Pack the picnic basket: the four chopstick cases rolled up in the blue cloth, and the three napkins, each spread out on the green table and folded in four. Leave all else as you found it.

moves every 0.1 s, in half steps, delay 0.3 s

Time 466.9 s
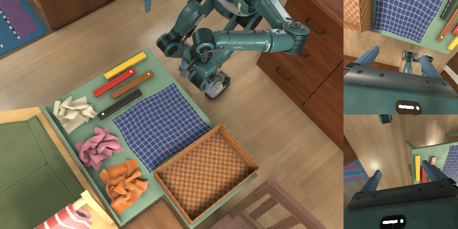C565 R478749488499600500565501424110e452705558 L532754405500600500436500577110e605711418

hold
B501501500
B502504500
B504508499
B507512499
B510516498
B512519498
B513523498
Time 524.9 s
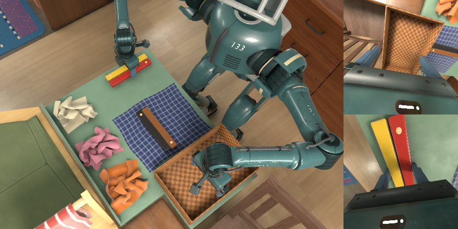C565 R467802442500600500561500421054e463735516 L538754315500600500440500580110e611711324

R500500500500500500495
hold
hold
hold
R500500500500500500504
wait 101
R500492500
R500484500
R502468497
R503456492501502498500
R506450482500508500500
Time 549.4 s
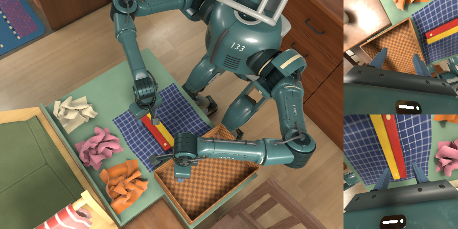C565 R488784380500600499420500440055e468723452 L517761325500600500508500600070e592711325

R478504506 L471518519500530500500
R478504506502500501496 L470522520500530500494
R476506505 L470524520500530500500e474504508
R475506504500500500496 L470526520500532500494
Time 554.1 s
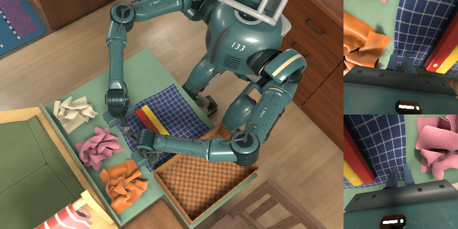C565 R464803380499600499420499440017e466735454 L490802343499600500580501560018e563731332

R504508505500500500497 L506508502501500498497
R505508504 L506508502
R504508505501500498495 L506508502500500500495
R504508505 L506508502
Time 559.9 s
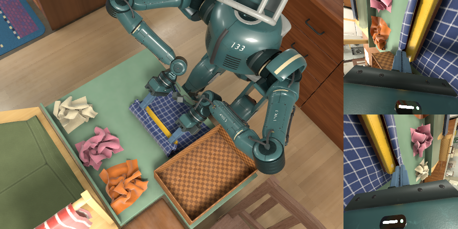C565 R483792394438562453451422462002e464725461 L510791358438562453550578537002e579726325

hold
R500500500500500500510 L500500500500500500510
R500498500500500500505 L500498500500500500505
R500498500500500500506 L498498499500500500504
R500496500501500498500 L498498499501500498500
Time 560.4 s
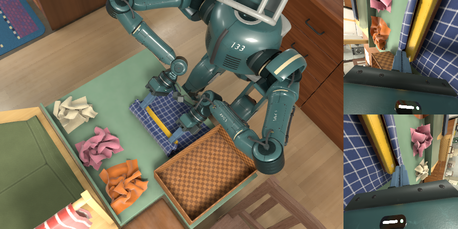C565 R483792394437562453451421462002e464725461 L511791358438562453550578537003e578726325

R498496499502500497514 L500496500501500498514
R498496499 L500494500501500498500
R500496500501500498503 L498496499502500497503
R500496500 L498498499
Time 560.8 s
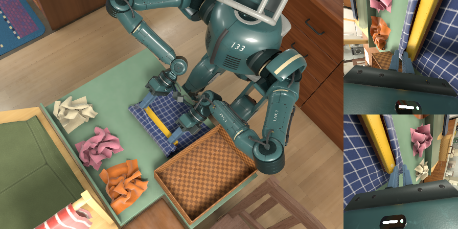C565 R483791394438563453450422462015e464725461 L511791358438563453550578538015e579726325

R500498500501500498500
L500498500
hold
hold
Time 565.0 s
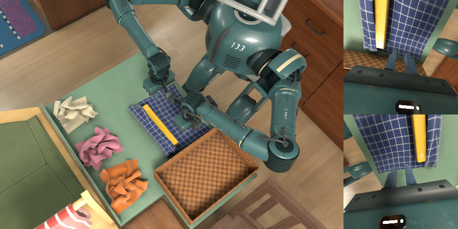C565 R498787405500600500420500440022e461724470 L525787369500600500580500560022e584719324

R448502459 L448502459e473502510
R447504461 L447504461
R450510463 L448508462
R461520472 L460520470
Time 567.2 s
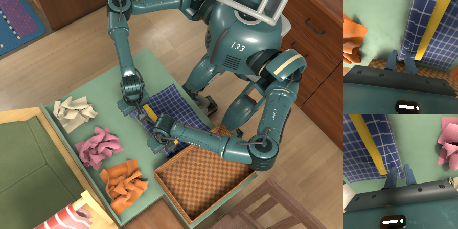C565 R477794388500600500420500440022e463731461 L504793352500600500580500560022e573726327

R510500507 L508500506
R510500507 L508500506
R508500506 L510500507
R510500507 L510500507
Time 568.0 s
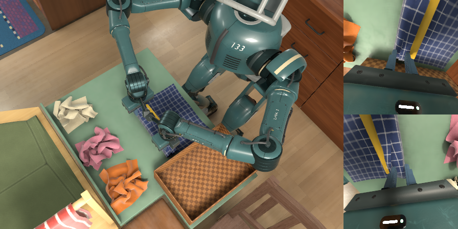C565 R481794391500600500420500440022e462730463 L508793355500600500580500560022e576725326

R510500507 L510500507
R510500507 L510500507
R508500506e500490503 L508500506
R508500506e500490503 L508500506
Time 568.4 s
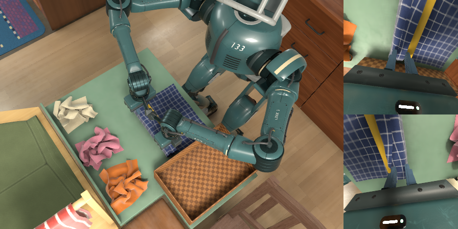C565 R483794392500600500420500440022e462730464 L510793357500600500580500560022e577724326

R510500507 L510500507
R510500507 L510500507
R508500506 L508498506
R508500506 L508498506
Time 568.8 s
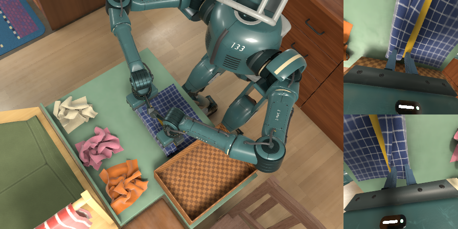C565 R485794394500600500420500440022e462729465 L512793358500600500580500560022e578724325

R508500506 L510500507
R510500507 L510500507
R510500507 L508500506
R508500506 L508500506
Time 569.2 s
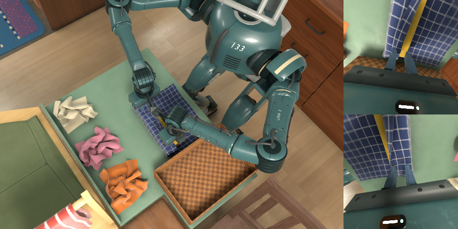C565 R487794395500600500420500440022e462729465 L514793360500600500580500560022e579724325

R508500506 L508500506
R510500507 L510500507
R510500507 L510500507
R508500506 L508500506
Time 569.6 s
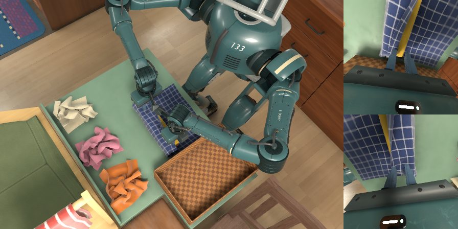C565 R489794397500600500420500440022e462729466 L516793361500600500580500560022e580724325

R508500506 L508500506
R510500507 L510500507e502492501
R510500507 L510500507
R508500506 L510500507
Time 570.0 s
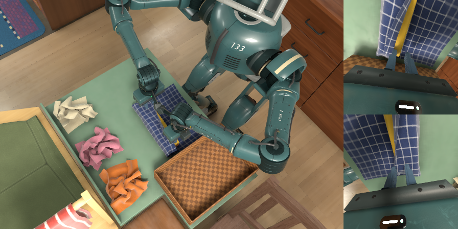C565 R491794398500600500420500440022e461728467 L518793362500600500580500560022e581724324

R508500506 L510500507
R508500506 L508500506
R508500506 L506500505
R506500505 L505500504
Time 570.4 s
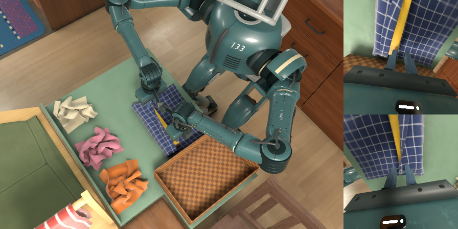C565 R493794400500600500420500440022e461728467 L520793364500600500580500560022e581723324

hold
hold
hold
L498498499
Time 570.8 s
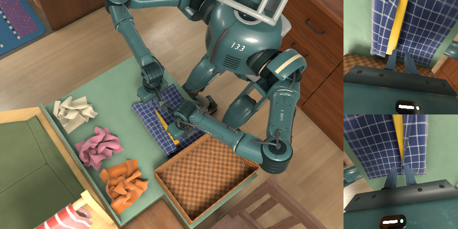C565 R494794401500600500420500440022e461728467 L521793365500600500580500560022e582723324

L497494498
L494490495
L489488492
L482490487
L479494485
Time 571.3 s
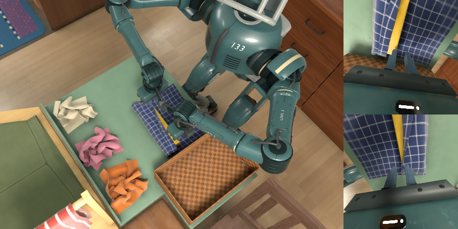C565 R494794401500600500420500440022e461728467 L520792365500600500580500560022e582723324

L477498483
L477500483
L481506486
L487510491
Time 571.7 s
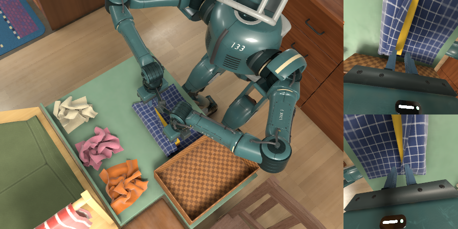C565 R494794401500600500420500440022e461728467 L517791362500600500580500560022e581722325

L494510495
L497506498
hold
hold
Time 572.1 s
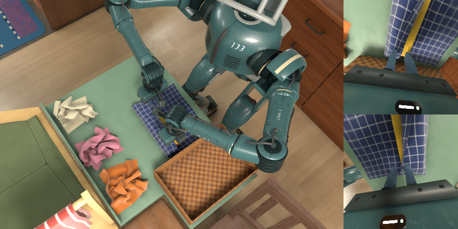C565 R494794401500600500420500440022e461728467 L513792359500600500580500560022e579724325

hold
L500502500
hold
hold
L500502500
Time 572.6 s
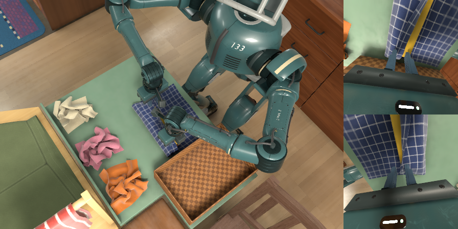C565 R494794401500600500420500440022e461728467 L513792359500600500580500560022e578724325

hold
L500504500
hold
L502504501
hold
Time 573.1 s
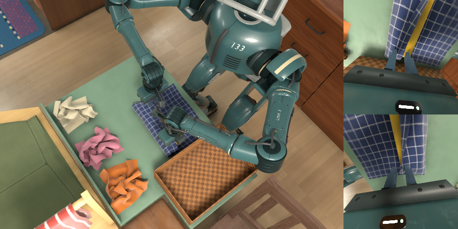C565 R494794401500600500420500440022e461728467 L513793359500600500580500560022e578724325

L500504500
hold
L500504500
L500504500
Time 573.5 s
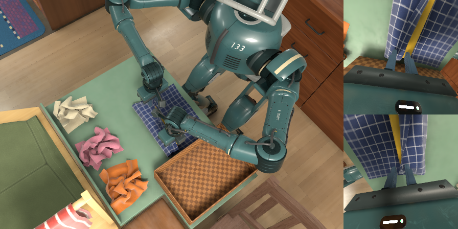C565 R494794401500600500420500440022e461728467 L513794359500600500580500560022e578725325

L500504500
L500500500
hold
hold
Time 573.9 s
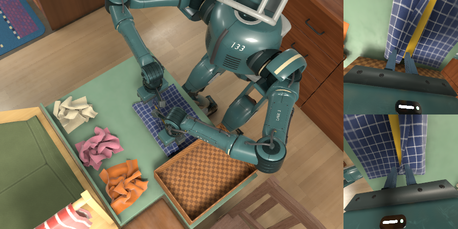C565 R494794401500600500420500440022e461728467 L513794359500600500580500560022e578725325

hold
hold
hold
R500498500 L502500501
R500494500 L505500504
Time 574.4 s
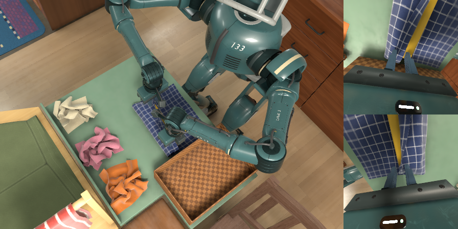C565 R494794401500600500420500440022e461728467 L513794359500600500580500560022e578725325

R500492503 L508500506
R500490503 L510500507
R500490503 L508500509
R502492501 L510500507
R502494501 L510500507
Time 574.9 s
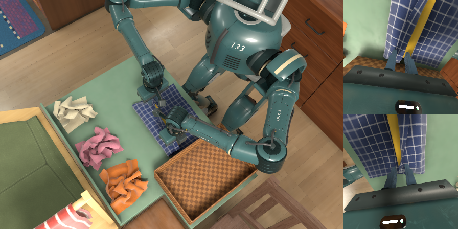C565 R494793401500600500420500440022e461728468 L514794360500600500580500560022e579725325

R502494501 L511500508
R500494503 L510500507
R502496504 L510500507
R502496504 L510500507
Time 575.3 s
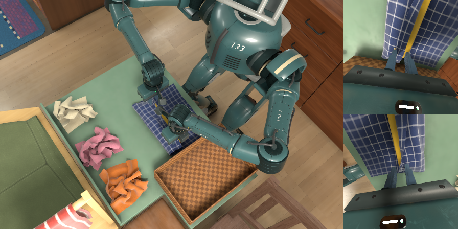C565 R494791402500600500420500440022e461727468 L516794362500600500580500560022e580725325

R503496502 L510500507
R503496502 L510500507
R502498504 L511500508
R502498504 L511500508
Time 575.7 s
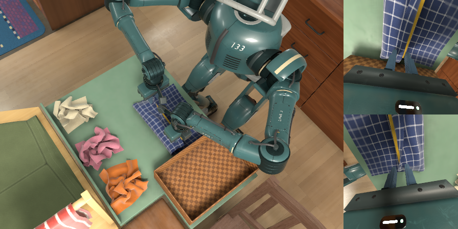C565 R495790402500600500420500440022e461726469 L518794363500600500580500560022e581725324

L510500507
R502498501 L508500506
R502500501 L505500504
R502500501
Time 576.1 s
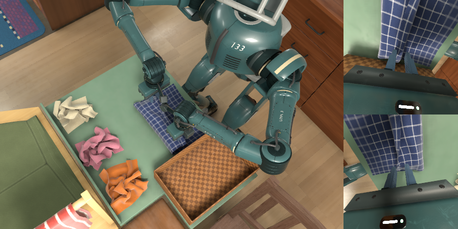C565 R495789403500600500420500440022e461726469 L521794365500600500580500560022e582725324

hold
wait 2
R505500504 L502496501
R510500510 L505490504
R520500517 L510482510
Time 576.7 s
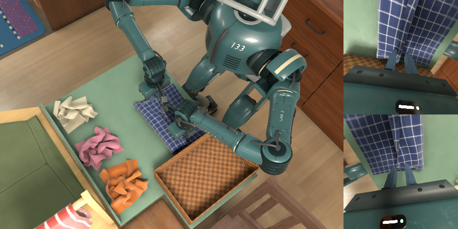C565 R496789403500600500420500440022e461726469 L522794366500600500580500560022e582724324

R529500524 L517478515
R535502526 L529486521
R537504527 L539498528e510490500
R535508526 L544504535
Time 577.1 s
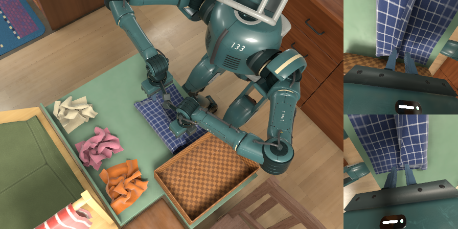C565 R499789406500600500420500440022e461726470 L523791367499600500580501560022e583724324

R531512525 L544506535501500498500
R532518524 L544512532
R532524524 L540520530
R527530520 L534528525
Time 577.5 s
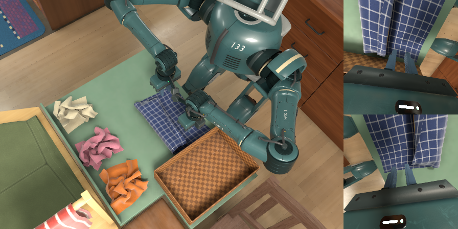C565 R506791412500600500420500440022e461725471 L531791373499600500580501560022e585722324

R521530515 L526530519
R515524511 L516524512
R510516507 L508516506
hold
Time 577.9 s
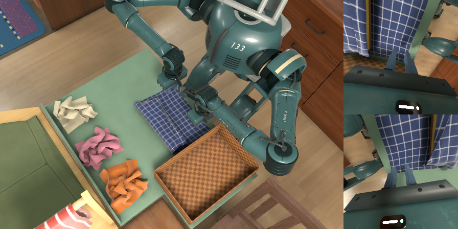C565 R512796416499600500420500440022e461728470 L539796379500600500580500560022e586723323

L502502501
R500500500
L500500500
hold
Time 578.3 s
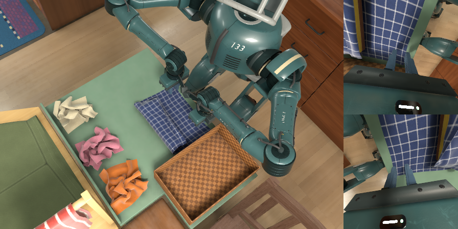C565 R514799418500600500420500440022e461730469 L541798380500600500580500560022e585725323

hold
R502502501500500500497 L500502500500500500497
R502504501e501494498 L500504500
R503506502 L502506501e495498504
R505506504 L502506501
R505506504500500500497 L502506501500500500497
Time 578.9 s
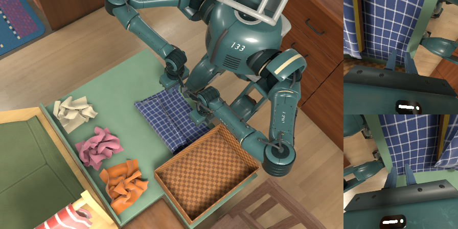C565 R514799418500600500420500440020e461730469 L541799380500600500580500560019e585726323

R505506504 L502506501
R505504504 L502504501
R503504502 L502504501
R502502501
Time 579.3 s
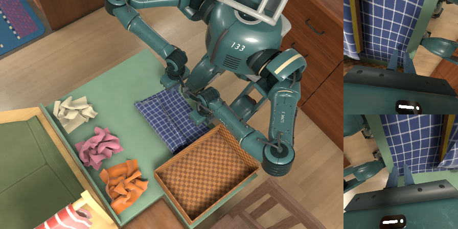C565 R515801418500600500420500440016e461729468 L541800381500600500580500560016e584726323

hold
hold
hold
R500502500 L500502500
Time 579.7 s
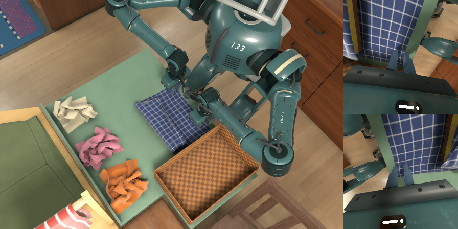C565 R515801419500600500420500440016e461730468 L541801381500600500580500560016e584726323

R500506500 L500506500
R500508500 L500508500
R500508500 L500508500
R500508500 L500508500
R500506500 L500510500
R500508500 L500508500
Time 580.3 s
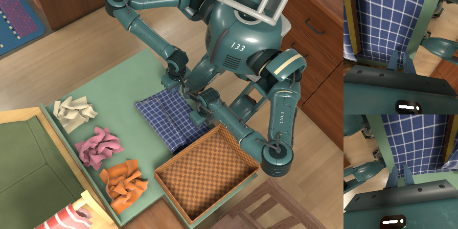C565 R515802419500600500420500440016e461730467 L541802381500600500580500560016e584727323

L500510500
R500506500 L500508500
L500506500
R500504500
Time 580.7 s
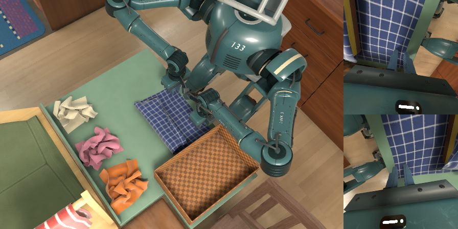C565 R515803419499600500420500440016e461731467 L541803381500600500580500560016e584727323

L500504500
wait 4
R498504499501500498494 L500504500501500498494
R497504498 L497504498
R495506496500500500495 L497506498500500500496
R495506496 L495506496
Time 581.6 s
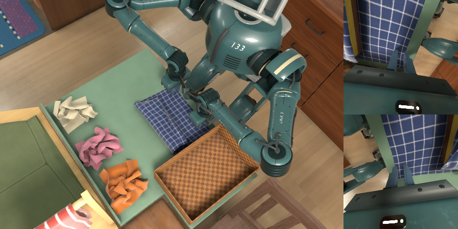C565 R515803419500600500420500440016e461731467 L541803381500600500580500560016e584727323

R495504496500500500495 L495504496
R494504495 L495506496
R494506498 L498506496
hold
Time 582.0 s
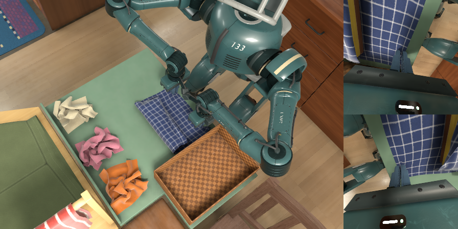C565 R515803418500600500420500440002e461731467 L540803380500600500580500560006e584727323

L500504497
hold
R497504500 L498506499
hold
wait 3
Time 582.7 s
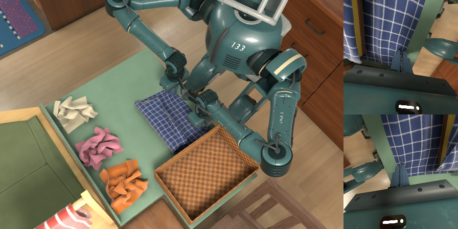C565 R514803418500600500420500440001e461731468 L540803380500600500580500560006e584727323

hold
L500504497
R498506499
hold
R497504500 L500504500
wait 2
R497500500 L498502499501500498500
R497496498501500498500 L498498499
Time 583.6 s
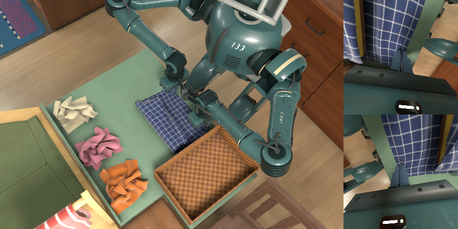C565 R514803418500600500420500440001e461731468 L540803380500600500580500560006e584727323

R495488496 L498488496502500497500
R495480496502500497500 L498480496502500497495
R497476498502500497500 L495478496502500497500
R497476498504500495500 L495478496504500495500
R497482498 L497480498
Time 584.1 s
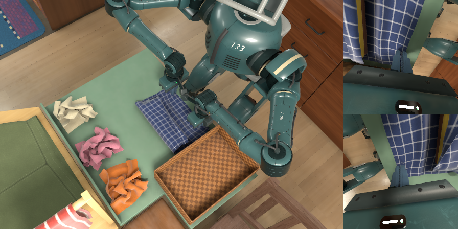C565 R514802417501600501420501440001e461731468 L539802380502600501580498560005e584727323

R497490498
hold
hold
R500500500 L502502501
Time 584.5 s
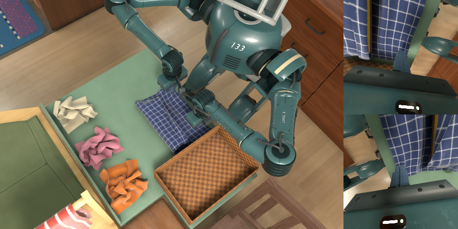C565 R513797417504600503420505440001e460729469 L539797379504600503580495560000e585725323

L503506502499500502510
L504510505498500503507
L504514505498500503507
L504514505498500503500
L504514505498500503509
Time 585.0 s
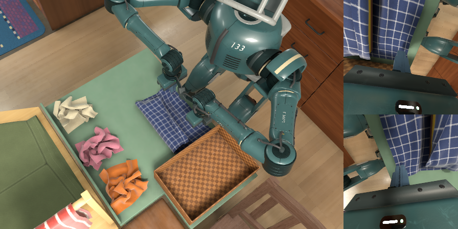C565 R513796417504600503420505440001e460728470 L539797379504600503580495560003e585725323

L505512504498500503500
L503508502499500502504
L502504501499500502500
hold
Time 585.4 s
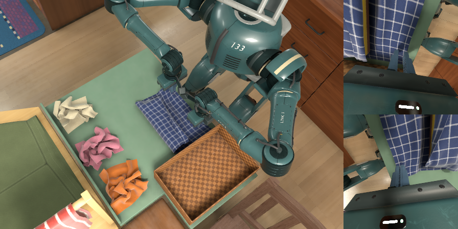C565 R513796417504600503420505440001e460728470 L540800380501600501580499560016e584726323

hold
hold
hold
L500504500
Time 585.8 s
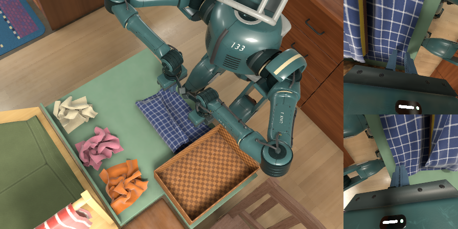C565 R513796417504600503420505440001e460728470 L540801381500600500580500560020e584727323

L500508500
L500510500
L500510500
L500510500
L500510500
